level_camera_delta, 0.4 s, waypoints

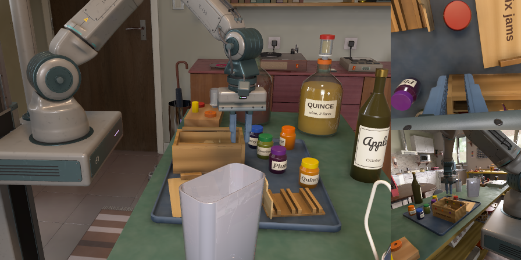R 107 334 853, 0 100 0, -100 0 -2, 22. Camera 466, 0 35 94, 100 1 0

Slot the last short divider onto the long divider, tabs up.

R544520385500493500500
